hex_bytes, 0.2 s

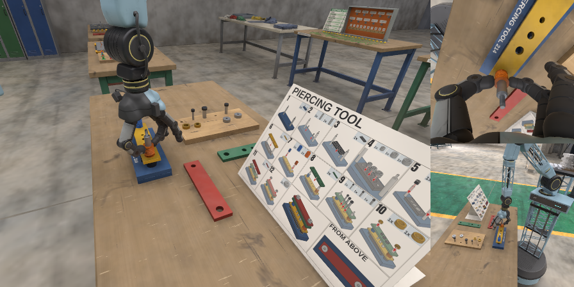R -186 384 575, 2 100 2, 58 -2 81, 24, tips 0 -26 158, 30 95 176, 0 21 160, -30 95 176. Base. Camera 471, 1 54 84, 100 -1 0

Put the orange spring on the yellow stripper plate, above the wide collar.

80080881E800800800F0C800800800800800800800800800800800800800800800
